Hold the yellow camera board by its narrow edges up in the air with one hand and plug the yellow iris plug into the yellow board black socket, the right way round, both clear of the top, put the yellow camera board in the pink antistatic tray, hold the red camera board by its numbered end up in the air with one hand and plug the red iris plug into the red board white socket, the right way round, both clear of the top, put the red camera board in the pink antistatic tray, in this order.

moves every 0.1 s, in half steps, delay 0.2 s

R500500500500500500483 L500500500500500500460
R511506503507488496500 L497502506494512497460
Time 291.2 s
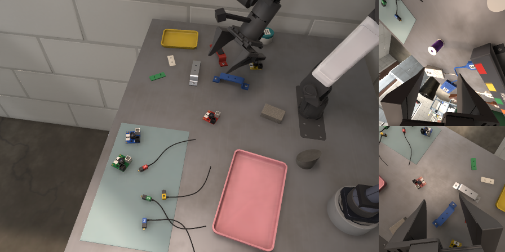C553 R522637405452585479438484577075 L503638249447584510542537417075

R526514506520466491500 L494504517483530494460
R544520514533440486500 L488508548474558489476
R561524528547414481500 L480508587463592486500
R572520547555390476500 L472508623456622486500
R580518558559372474500 L471512646453642485500
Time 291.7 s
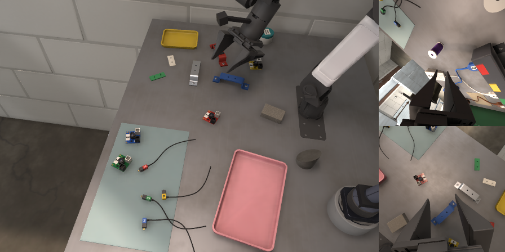C553 R525639405458588479428481566058 L502640254452587513530530410020

R586518564557356471500 L476520659453654485500
R590518567551346467500 L484524665455662484500
R590520567544338464500 L489528662456664483500
R589518570536334462500 L491526658458666482500
R587516571528330459500 L487524658462664485500
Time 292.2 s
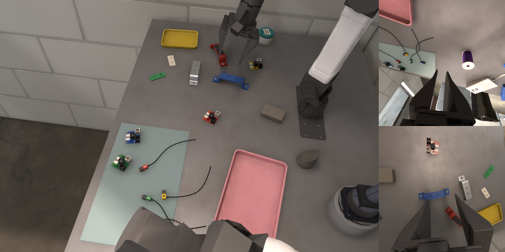C553 R533641415480597486402480502058 L496642282473594523457509410020

R583514571521328459500 L481522659467658486500
R577510574511328457500 L478528654476638493500
R571508575503328455500 L475540644486612499500
R565510576495334455500 L489554604489582497500
R559518573490340453500 L508564555486554492500
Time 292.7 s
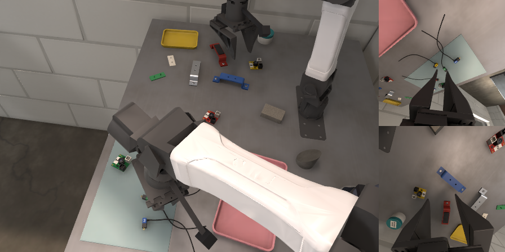C553 R544644425508599494432501427058 L489645312491597521406499466020

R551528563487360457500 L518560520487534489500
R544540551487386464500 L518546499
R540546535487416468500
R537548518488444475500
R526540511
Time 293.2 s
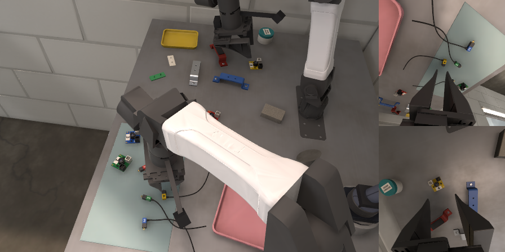C553 R552648433530596502495504400058 L489652319497598518401500487020

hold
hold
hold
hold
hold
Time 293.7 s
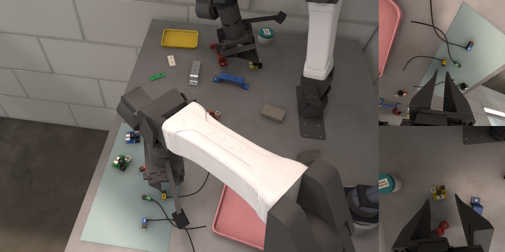C553 R555652433535594503508500400058 L489652319497598518401499488020

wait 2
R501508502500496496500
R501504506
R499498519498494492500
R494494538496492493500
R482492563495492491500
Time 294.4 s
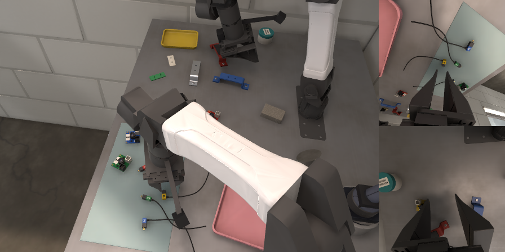C553 R555652434535594503509500400058 L489652319497598518401499488020

R474490581
R474492581500494496500
R483496564500496496500
R495498540
hold
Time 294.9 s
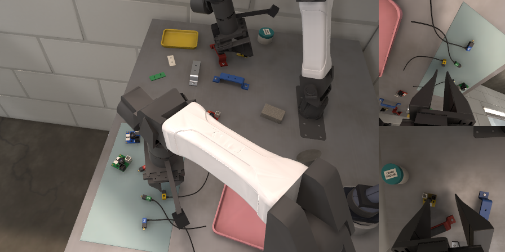C553 R551652442535594503510499401058 L489652319497598518401499488020

R504498511
hold
hold
R503502501498518497500 L501526497497504495500
R501508497499538498500 L494538497500506496500
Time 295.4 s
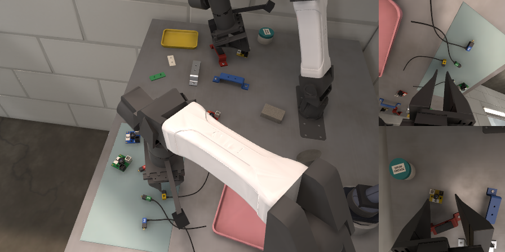C553 R550652446535593503511499401058 L489652319497598518401499488020

R496518509500558500500 L489552492498508497500
R492530523501570502500 L491566489497508495500
R491546533502568503500 L494570485495508491500
R494558535502556503500 L494566485
R503558517498540501500 L495554487
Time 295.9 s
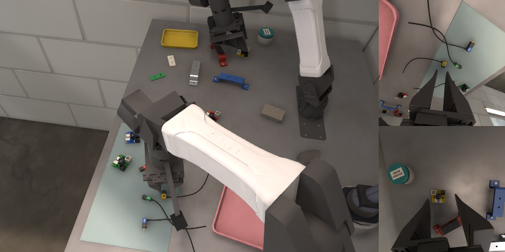C553 R549654449535594497490500401058 L489655318498599517400500491020

R510552497495524496500
R506540490
L499524498500502496500
R503524489
hold
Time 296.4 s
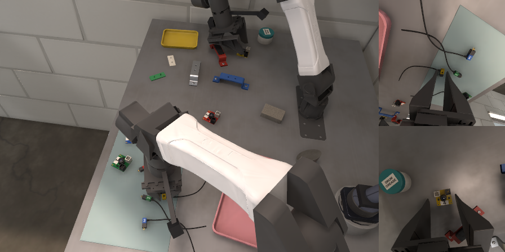C553 R550660451535593491474500403058 L488659316500599516400501492020

R500518496496504500500
R500516496
hold
R502518495 L500522500
R502528495497502502500 L497530502500498496500
R501538493497500502500 L496538505500496496500
R501544493497498504500 L496542505500494496500
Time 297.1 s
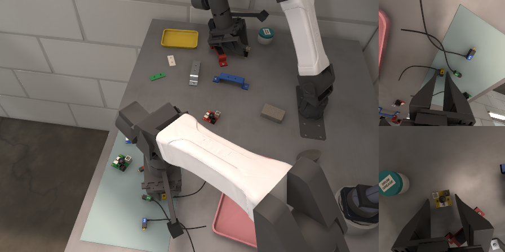C553 R551661450535593490474500403058 L488659317500599516400501492020

R502544495497498504491 L496542505500494496497
R498536497 L496536505
hold
hold
R497524499497500504460 L500524500500496496483
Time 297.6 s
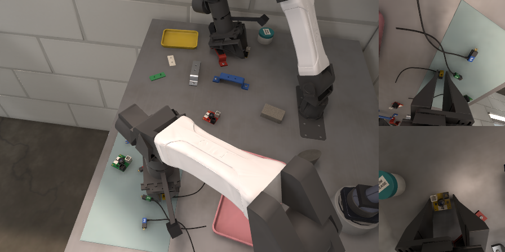C553 R551664450535593490474500403049 L488662317500599516400502491017

R497524499497500504460
R497524499497500504490
R496524497497500504490
R496524497497500504490
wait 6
R498490497496502500500 L505486493
R496458493497506499500 L507452492500494496500
R479434491505512504500 L499420507511482499500
R455418488517522514500 L491392525526466502500
R426418466533536530500 L489380547547440502500
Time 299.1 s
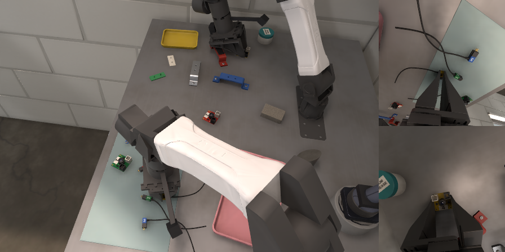C553 R551663450535593490474500403037 L488662317501599515400502490008

R401424433547550547500 L496378559566414495500
R384426390551558563500 L506374565581394485500
R378436355550566578500 L513378573592382472500
R377446335539570586500 L521382575602380457500
R374452330527572595500 L521384580609384444500
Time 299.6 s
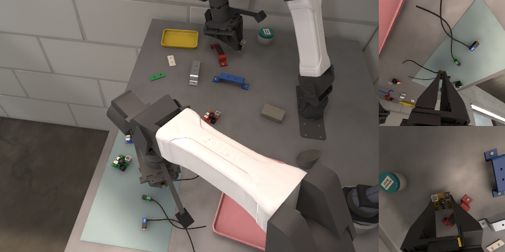C553 R540651443519598503459511409037 L488647322494594535408508462008

R366450332512572603500 L522378581614392434500
R361444332497570609500 L523366579617402426500
R358434330481566614500 L521356575618416421500
R354424327464560616500 L525350571618430416500
R355414322448550616500 L528350562614446412500
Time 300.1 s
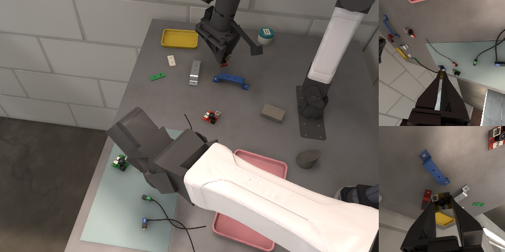C553 R524643414476595518433498426037 L493635329485571569451556433008

R359404320431542616500 L533358555609460408500
R363394315415532611500 L537386550596474406500
R370388311403522606500 L536414549582486409500
R378392309393512596500 L523436546566496425500
R389402308387502585500 L508452548550502442500
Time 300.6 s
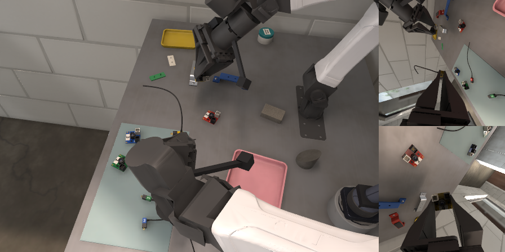C553 R506633385432573508435445448037 L498622337484536592505593464008

R408420318390492570500 L496476546
R425442336399486554500 L494496538
R450470368418484534500 L495498528
R470486400441486521500
R483484436
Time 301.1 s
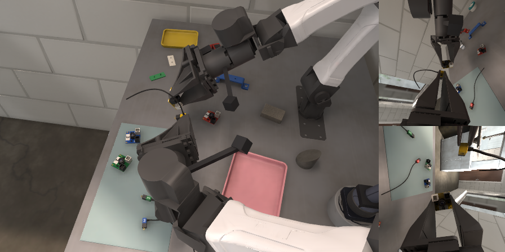C553 R491627356411541479461409486037 L499617343490518598532593486008

R490482462475494512500
L500484512
R499490487
hold
hold
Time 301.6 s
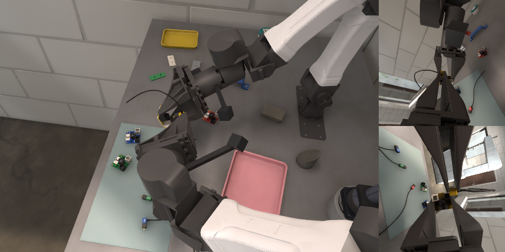C553 R488625347410530469468405502037 L499617344490517598534593488008

hold
R506508490
R509506483496494500500 L494492510504500500500
R512502477494490501500 L486494512504496500500
R514498472493488504500 L483494511504494500500
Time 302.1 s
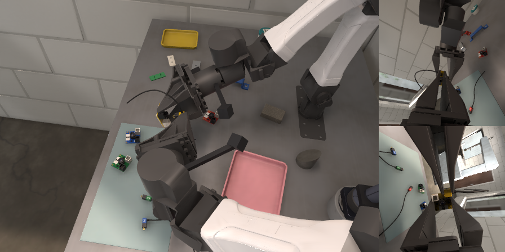C553 R487624347410529468469405503037 L499617344490517598534593488008

R515496469493486504500 L483494511502494499500
R514494472493486504500 L483494511502494499500
R512494473493488504500 L483494511502494499500
hold
hold
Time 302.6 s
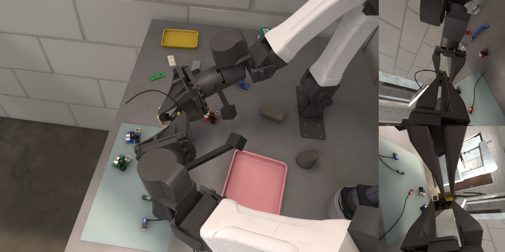C553 R488623344410527465470405504037 L498617344489516598535593488008

hold
R508506489497494499500
hold
hold
R508504489499494503500 L483500503501494506500
R507500487501492506500 L473502497500492509500
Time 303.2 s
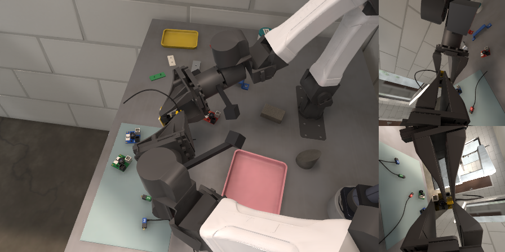C553 R489622343411525462471404504037 L497616344488516598536593489008

R508498486502490508500 L469502494500492512500
R507496484502490508500 L466504492498490513500
R511494483502488508500 L461508492497488511500
R512494480501486506500 L453512489496484509500
R512494480499488507500 L454512491497484506500
hold
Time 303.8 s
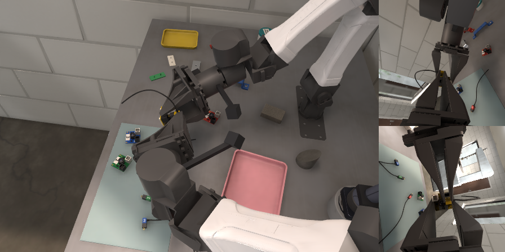C553 R489621342411523460474404503037 L495617344485517598533594489008

hold
R504494486499498503500 L479502491499496503500
R496496493500506500500 L501494490502506503500
R494496494500510500500 L508492489502510503500
R493496492500512500500 L511492487504512503500
hold
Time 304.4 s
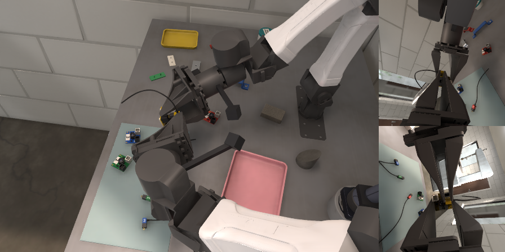C553 R489621341411523461474403503037 L495617343486516598532594489008

hold
hold
hold
hold
hold
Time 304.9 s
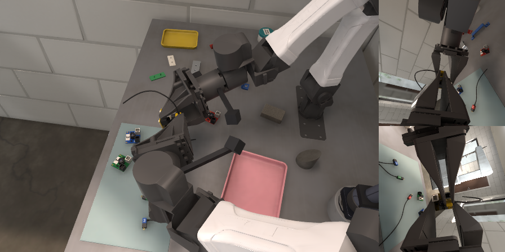C553 R489621341410523464474403503037 L496616342489516598532594489008

R497496502498504501500 L499496494
R495496503498506501500 L498496492
R494496506
R494496506497506499500 L497494490
hold
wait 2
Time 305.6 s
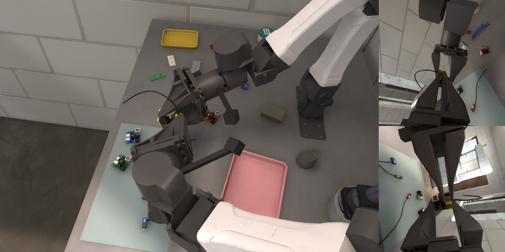C553 R488621342409523466474403504037 L496616342489515598532594489008

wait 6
R503496494497498499500 L491502491498498501500
R507494487497494499500 L481508490496492500500
R510494485497492499500 L478510489495490498500
R511494483496490500500 L475512489495488498500
R513490479496488500500 L468514488494486497500
R516486475494486501500 L463518486494482497500
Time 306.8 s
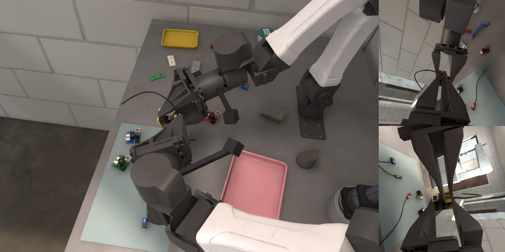C553 R488621341409523466474404505037 L495616341488516598532594489008

L465516487
L469516490
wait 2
R526456465487478510500 L428518478492468502500
R539428451479470516500 L391522469490452508500
R545416441476464518500 L379518467491446509500
R548412434475460521500 L375520464491442509500
R557426425485454522500 L371544457485438494500
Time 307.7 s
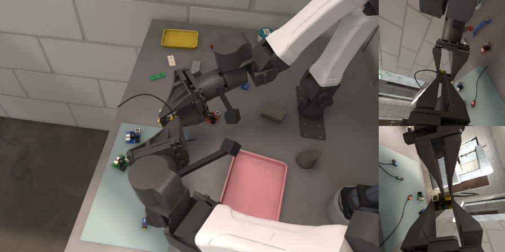C553 R489620341410523464474404505037 L493617341485517598533594489008

R566442418496448525500 L367572450479434482500
R573452414502444524500 L368592447474434478500
R579458411504440523500 L370608444468434479500
R580464410503438519500 L375624444463438486500
R580460410501436518500 L374630442459438493500
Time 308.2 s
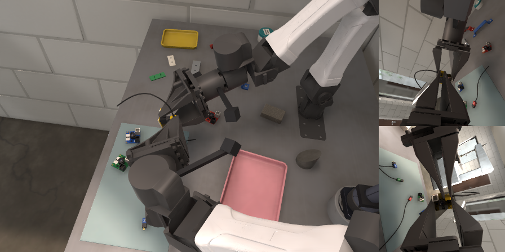C553 R489620340410522463474404507037 L493617341484517597533594489008

R579434408491438521500 L357596444469430501500
R577402405479440528500 L340556447478422505500
R578386402472438532500 L328530445486416499500
R582382400471438534500 L322522443491412491500
R587400397475434530500 L333558442483416489500
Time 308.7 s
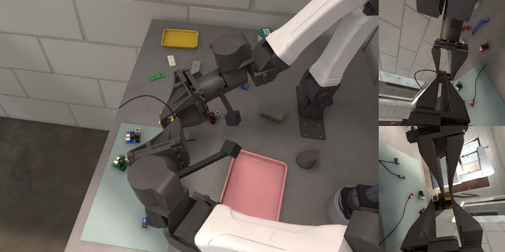C553 R489621340410524462474404502037 L493619340485519597532594487008

R586424400484434525500 L355592445473426488500
R556452432491456517500 L404562466480452493500
R524472464496478509500 L449522487490474499500
R517474472496482509500 L460512490493480499500
R517474472496482509500 L460510490
R516474471496482509500
hold
R519474469 L452516488492476498500
R525480463500476509500 L439536481488468491500
R532486459505472509500 L425556473482462485500
R536490457507470508500 L426564470480462481500
R538488454505468509500 L428564469481464483500
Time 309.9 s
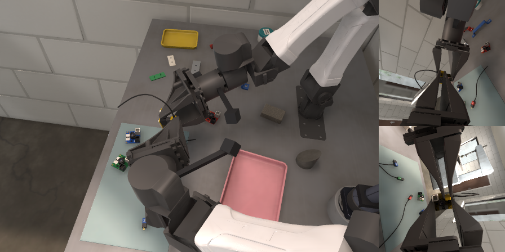C553 R489621340410523463474404505037 L493617341486517598533594489008

R538456449491466512500 L413544471486458499500
R539420442475466516500 L391524473490450515500
R544398435468462520500 L371510469492440518500
R552386425462458523500 L353506462492430514500
R561402416476450527500 L350532457487426498500
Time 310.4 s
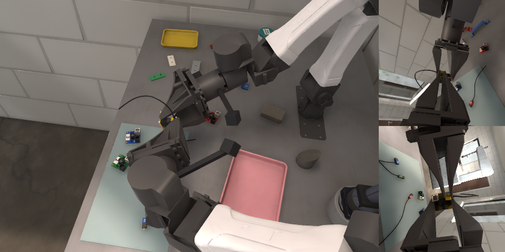C553 R489621340410523463473404504037 L493618340486518597533593488008

R572424407490444531500 L352564452479426482500
R582436400498436529500 L353594444470424475500
R590442395499432528500 L351616441465424478500
R592430394491430525500 L343616440465422490500
R591414392483430523500 L335608441467418502500
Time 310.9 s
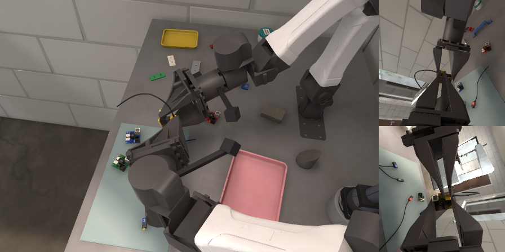C553 R489620340410522462473404507037 L493617341485517597534594489008

R589408393482432526500 L334594439469418501500
R583414402484438529500 L344578445473422497500
R553440431488458520500 L394548465484448495500
R526468460494478510500 L443520484492472498500
R519474469496482509500 L455514488495478498500
L455514488
hold
L452516488
R520470466494482510500 L455518488493478499500
R517460465493482513500 L468522495494484497500
R515448464491482517500 L482526501493490495500
R514446463492482518500 L486528503492492493500
L486526503493492495500
R515456462494480515500 L484518504495492496500
R516470466496482509500 L481508503497490499500
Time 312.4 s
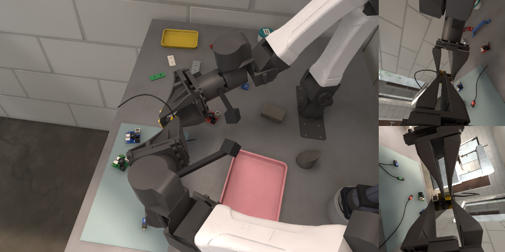C553 R489621340410523463473404505037 L494617341486517598533594488008

R508484486498492505500 L476508493496490497500
R502494503501500502500 L470510482495488496500
R505488497499494503500 L463514482495484496500
R511478483498488505500 L456516483494480497500
R513476479497486506500
L457516485
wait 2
R520456470490482510500 L444512481495476503500
R528438464482476512500 L432508476498472508500
R530428458478474514500 L425502475499468510500
R532428455476472515500 L420502476498466508500
R538452449490468515500 L417530470490462494500
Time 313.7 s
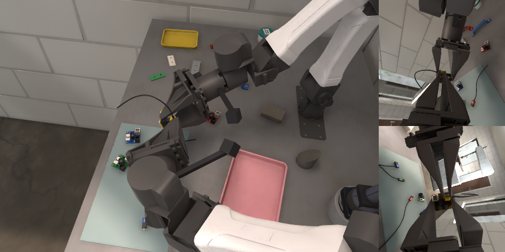C553 R489620340411523462473404507037 L493617340485517597533594489008

R547478444503462514500 L414564465481458478500
R560484435510452517500 L403592458475452475500
R570478425511446519500 L390612451469446476500
R574452418497442520500 L373598452470438491500
R576420414480440518500 L356578451473432506500
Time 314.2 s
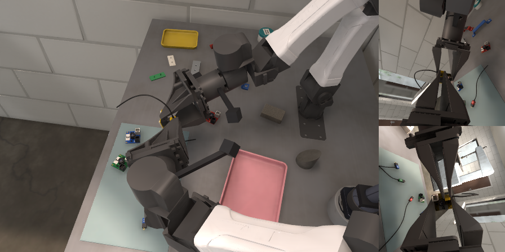C553 R490620339411522461474404505037 L493618340485517597534593489008

R579400411471438523500 L345558451478426510500
R581388407469436526500 L338546448482422508500
R582398404475436530500 L340550447481422495500
R582412404486436533500 L345560444479422482500
R584416403487436530500 L345572444476422486500
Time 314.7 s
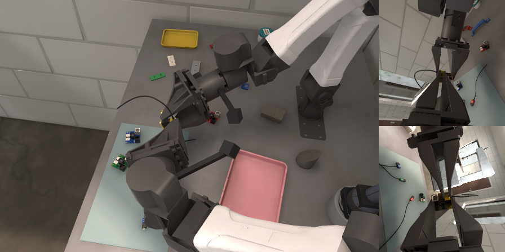C553 R490620339411523460473404505037 L492618340485518597533594488008

R580422410487440526500 L356576450475428491500
R549446441491460517500 L403552469482454496500
R518468471496482509500 L450524489493476499500
R513472479498486508500 L461518492495482498500
R512472480 L461518492
L459518493495482498500
hold
hold
R502486492500494504500 L487504498498494501500
R490500508502504499500 L514490504503508501500
R486508517503510496500 L533482507506518503500
R482514521504514495500 L549476510508524502500
R482514521 L550476509508524502500
R485512518 L542478506506520503500
R490506508503506498500 L524486503504512503500
R497498499500500500500 L506494499501502502500
R498498497 L502496499
L501496497
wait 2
L503496501501502502512
L504496500
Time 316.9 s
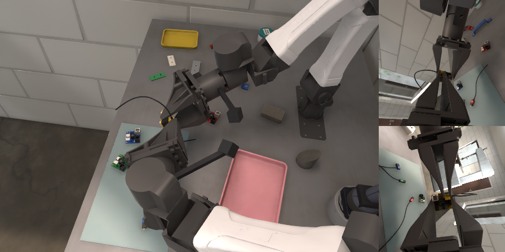C553 R490620340411523461473404506037 L493617340486517598534593489008

L514494488500504500500
R499502498501500497500 L520492470
R517520489503494480500 L520492445497504499500
R540542478505486460500 L511492421494498497500
R576564460511476437500 L466494409492488498500
R613574444513466417500 L421498411489478497500
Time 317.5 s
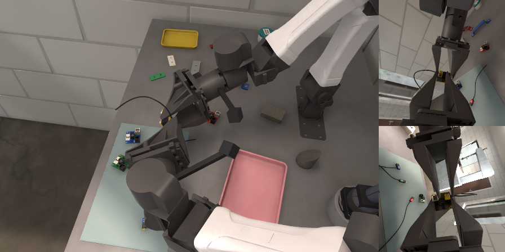C553 R490621339412524460471404505037 L494618338487518598535593488020

R647582428517460399500 L405506424490476499500
R670594419522456383500 L412510441492480498500
R687600417529456372500 L435502465
R699600417536458368500 L458504482496494500500
R693598416540460370500
